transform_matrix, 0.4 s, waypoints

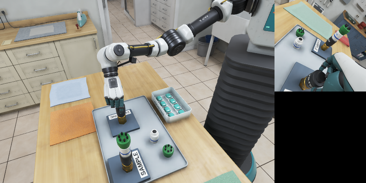R 549 -487 123, 0 0 -100, 73 68 0, 29, tips 15 16 125, 15 77 125, 6 44 74, -10 40 66, -22 39 59. Base. Camera 970 -123 656, -65 -42 -64, -51 86 -5
matrix: -0.685 0.729 -0.002 0.549 0.729 0.685 -0.002 -0.487 0.000 -0.003 -1.000 0.123; gripper: 0.029; thumb: 0.015 0.016 0.125; index: 0.015 0.077 0.125; middle: 0.006 0.044 0.074; ring: -0.010 0.040 0.066; little: -0.022 0.039 0.059
base: 0.000 0.000 0.000

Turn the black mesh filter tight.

matrix: -0.684 0.729 -0.003 0.549 0.729 0.684 -0.003 -0.487 0.000 -0.004 -1.000 0.123; gripper: 0.022; thumb: 0.015 0.021 0.125; index: 0.016 0.072 0.125; little: -0.021 0.039 0.059
